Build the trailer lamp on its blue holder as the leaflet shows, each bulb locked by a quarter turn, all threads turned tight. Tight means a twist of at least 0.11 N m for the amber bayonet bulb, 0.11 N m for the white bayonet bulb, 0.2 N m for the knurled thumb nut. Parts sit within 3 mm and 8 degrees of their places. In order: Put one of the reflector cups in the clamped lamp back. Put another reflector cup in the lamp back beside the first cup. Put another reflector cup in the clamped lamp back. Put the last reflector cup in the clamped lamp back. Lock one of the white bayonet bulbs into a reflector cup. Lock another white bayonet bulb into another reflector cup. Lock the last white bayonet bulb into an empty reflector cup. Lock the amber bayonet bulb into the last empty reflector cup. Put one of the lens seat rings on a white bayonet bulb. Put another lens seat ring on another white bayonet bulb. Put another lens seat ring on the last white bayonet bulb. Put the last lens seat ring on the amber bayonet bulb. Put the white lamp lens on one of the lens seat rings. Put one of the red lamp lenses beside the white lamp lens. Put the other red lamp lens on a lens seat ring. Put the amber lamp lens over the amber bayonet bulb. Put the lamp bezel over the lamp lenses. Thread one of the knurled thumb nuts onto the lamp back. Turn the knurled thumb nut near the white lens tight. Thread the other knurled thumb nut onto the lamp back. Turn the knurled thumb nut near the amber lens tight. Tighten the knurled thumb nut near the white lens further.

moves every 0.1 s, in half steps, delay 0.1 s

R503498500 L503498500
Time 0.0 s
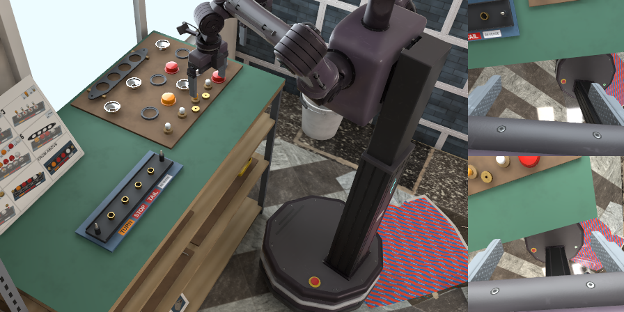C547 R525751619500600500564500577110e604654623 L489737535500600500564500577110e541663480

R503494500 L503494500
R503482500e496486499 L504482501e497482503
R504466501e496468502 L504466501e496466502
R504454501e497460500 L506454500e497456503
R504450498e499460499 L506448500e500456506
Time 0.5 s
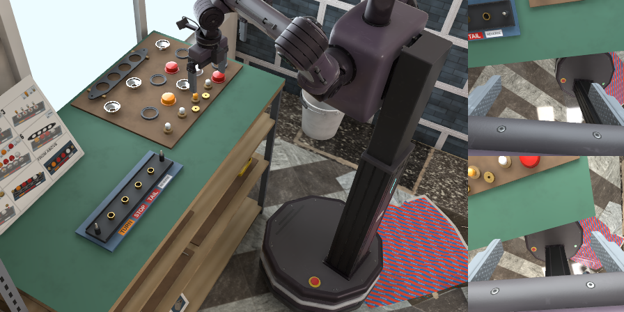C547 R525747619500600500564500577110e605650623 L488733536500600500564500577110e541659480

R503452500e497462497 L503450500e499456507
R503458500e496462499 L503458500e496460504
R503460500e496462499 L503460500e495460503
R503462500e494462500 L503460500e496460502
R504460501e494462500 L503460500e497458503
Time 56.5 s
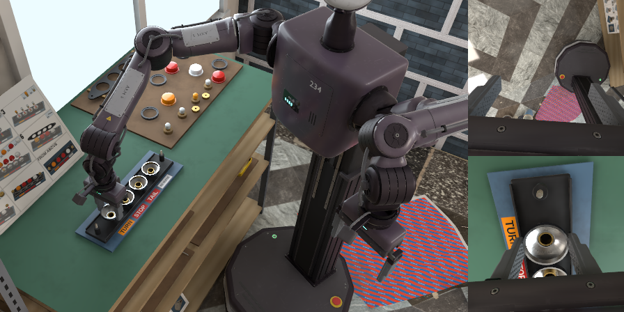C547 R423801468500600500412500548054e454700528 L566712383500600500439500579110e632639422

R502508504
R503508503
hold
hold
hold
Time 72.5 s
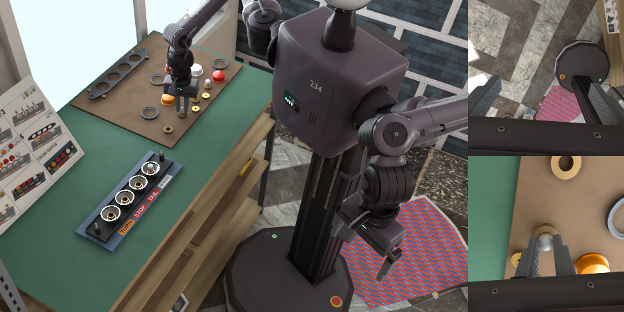C547 R466803580500600500401500516016e513691618 L566712383500600500439500579110e631639422

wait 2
R500486500
R500470497
R498448487
R493434472500498500500
R483440441500494500500
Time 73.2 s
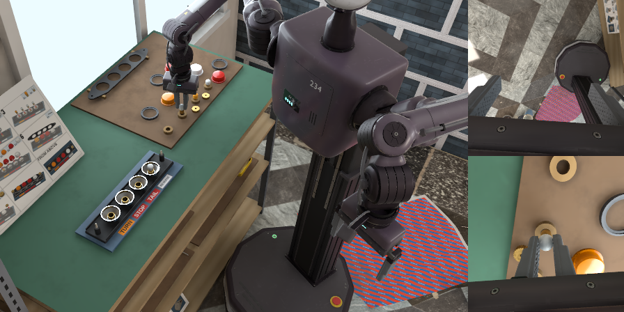C547 R465797579500600500401500516016e515689619 L566712383500600500439500579110e631639422

R472452411500488500500
R466472391501476499500
R461488382500464500500
R461494379500456500500
R461492379500452500500
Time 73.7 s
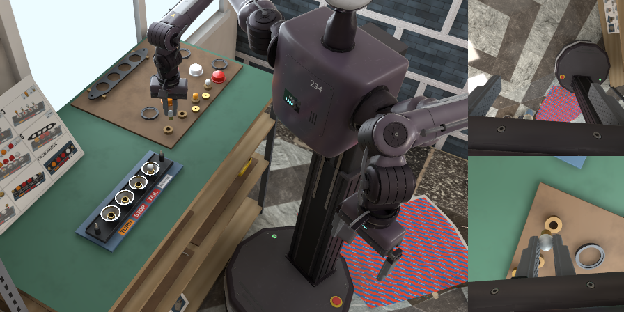C547 R458786558500600501400500502016e495693612 L566712383500600500439500579110e631639422

R462492377497452500500
R462492377499454501500e401516406
R464492379499456501500e412510397
R462496380499460501500e423498391
R466508391500470500500e436486389
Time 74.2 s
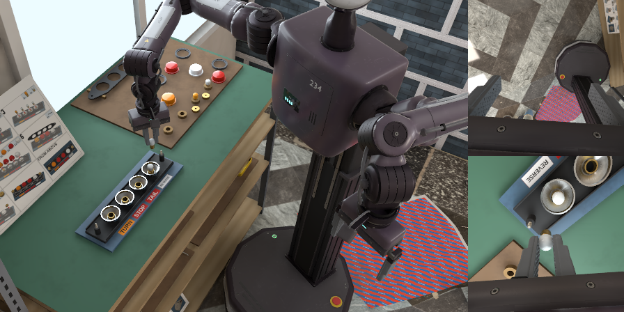C547 R446784520500600500411500454016e466698588 L566712383500600500439500579110e632638422

R469518408500480500500e452486398
R479534436499490501500e472500426
R488546462
R498542485
R501530499
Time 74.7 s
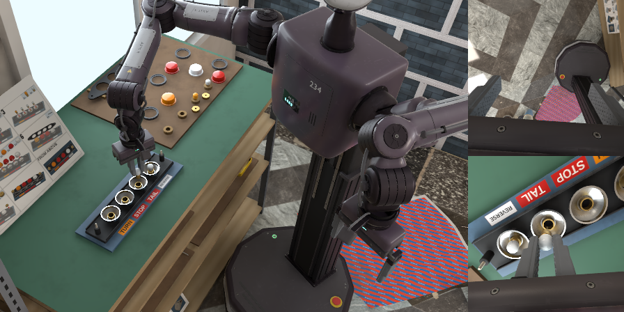C547 R438792498500600501420501440016e455697565 L566712383500600500439500579110e632639422

R502516504
R501504501
hold
hold
hold
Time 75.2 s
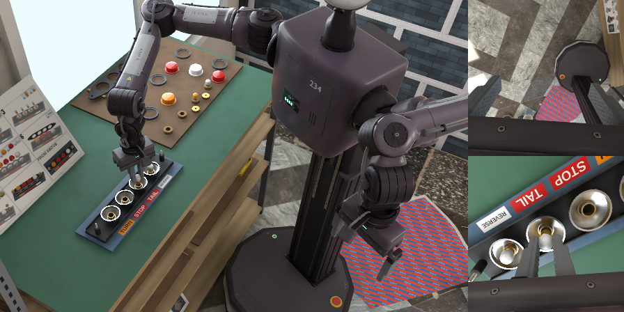C547 R438796497500600500420500440016e455699564 L566712383500600500439500579110e632639422

R501500501
R501504501
R501508501
R501508501
R501508501
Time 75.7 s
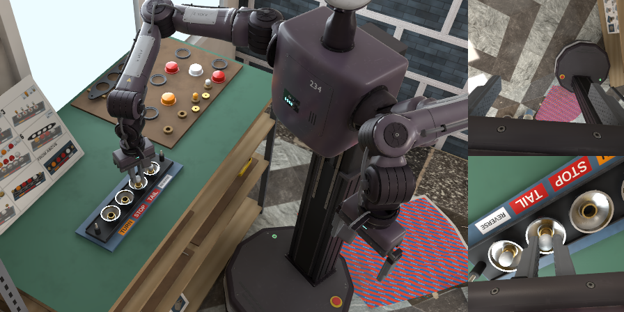C547 R438797497500600500420500440016e454700563 L566712383500600500439500579110e632639422

R501510501
R501510501
R501506501
hold
hold
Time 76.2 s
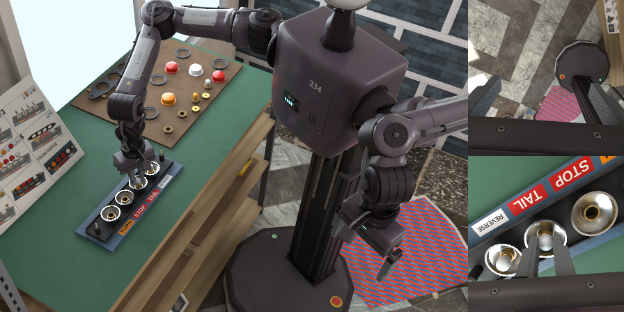C547 R438800497500600500420500440016e454701563 L566712383500600500439500579110e632639422

R501500501500528500500
R501500501500558500500
R501500501500582500500
R501502501500600500500e500506497
R501500501500608500500
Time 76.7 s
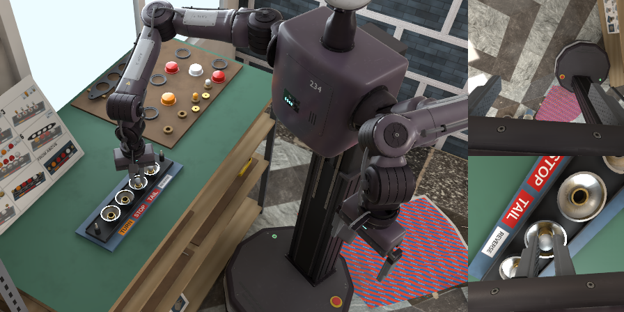C547 R438800497500600500401500486016e455703563 L566712383500600500439500579110e632639422

R501500501500608500500
R501500501500604500500
R501500501500598500500
R501500501500580500500
R501500501500562500500
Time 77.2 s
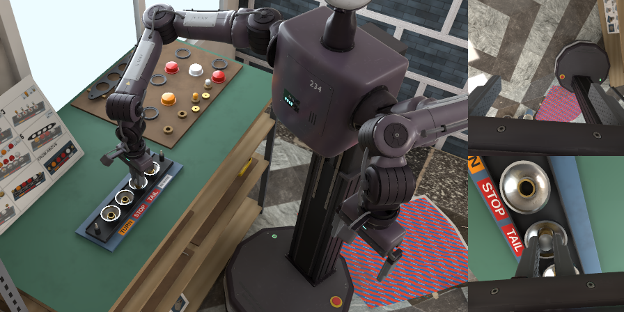C547 R438800497500600500432500574016e455706564 L566712383500600500439500579110e632638422

R501500501500544500500e498500493
R501500501500530500500
R501500501500518500500
hold
hold
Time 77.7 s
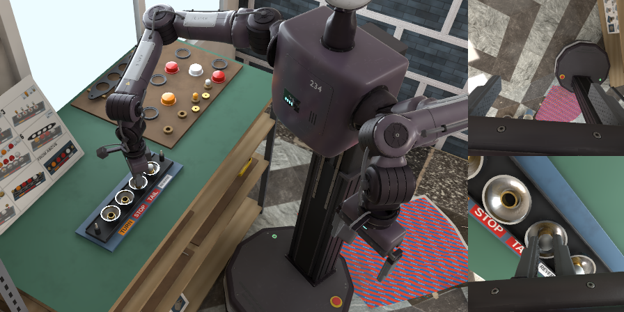C547 R438800497500600500458500591016e455706564 L566712383500600500439500579110e632638422

R501500501500500500511
hold
hold
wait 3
R501496501
R501486501
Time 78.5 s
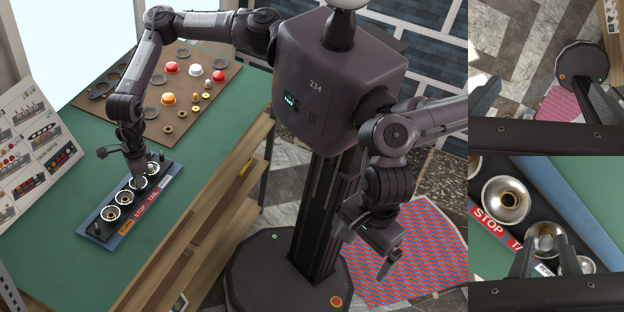C547 R438800497500600500458500591027e455706564 L566712383500600500439500579110e632638422

R503472505
R510458525
R521452551500498500507e514472553
R534468584500490500500e527470575
R544486609500482500500
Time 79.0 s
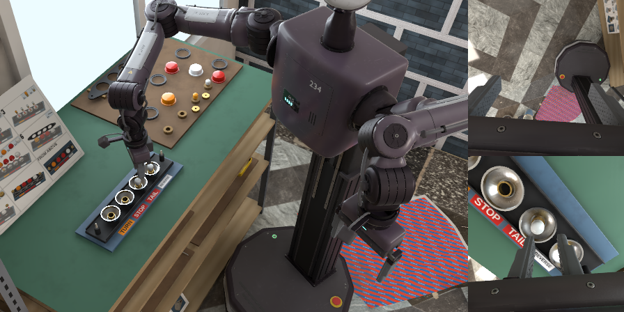C547 R441792502500600500458500591027e457702571 L566712383500600500439500579110e632639422

R549496622500476500500
R552500625500472500500
R551502620500470500500
R551500620501468499500
R549500622501466499500
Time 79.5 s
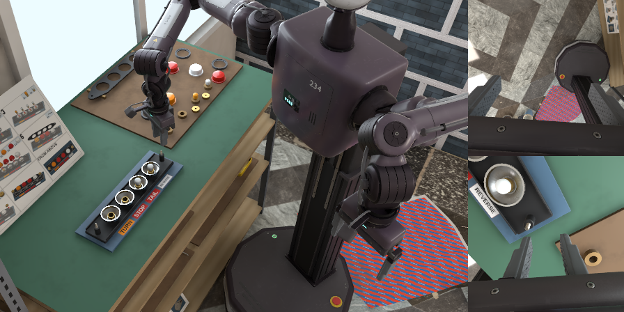C547 R452790532500600499440500580034e477697601 L566712383500600500439500579110e632639422

R549500622500464500500
R549500622500464500500e625466553
R552500622500464500500e630466538
R551500620500464500500e624464523
R551498620501464501500
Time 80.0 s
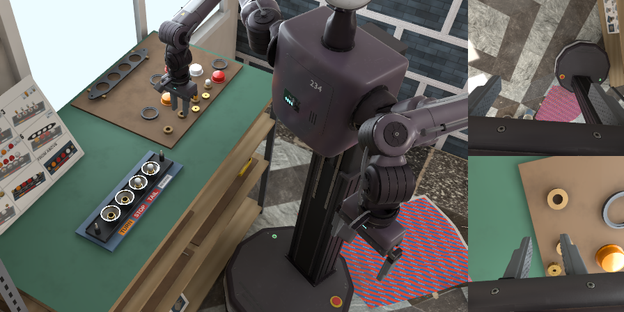C547 R465791566500600500417500556034e511688618 L566712383500600500439500579110e632639422

R549498622501466501500
R551500623500468500500e586460488
R551502620500472500500e563458484
R549504616500476500500e521436479
R540514600500484500500e480432480
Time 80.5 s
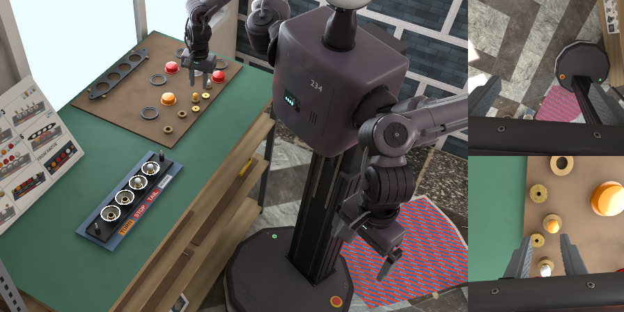C547 R480791603500600500403500525034e537676616 L566712383500600500439500579110e631638421

R530524578501490501500e457452485
R516528542e457478494
R505526512e469500502
R503516500
hold
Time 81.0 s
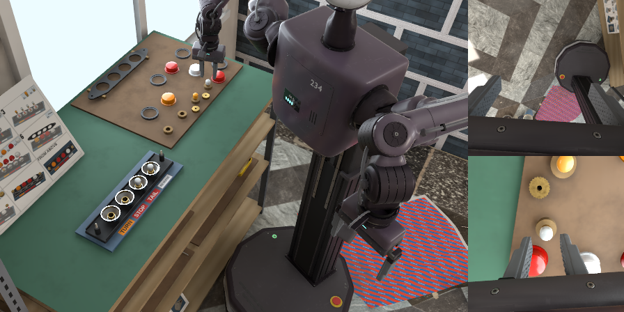C547 R487797620500600500401500516034e529665614 L566712383500600500439500579110e631638421

hold
hold
R501508499
R500518500
R500522500
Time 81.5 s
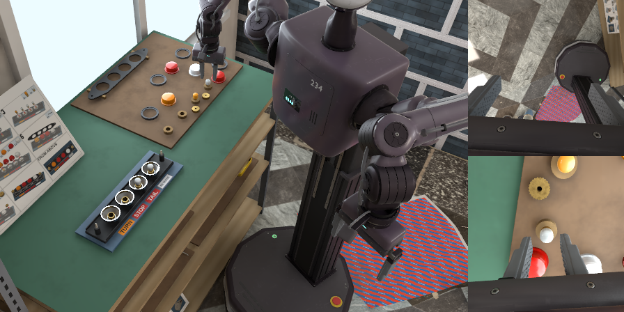C547 R487799620500600500401500516034e528666614 L566712383500600500439500579110e631638421

R500520500
R501512501
hold
hold
R503498497500500500473
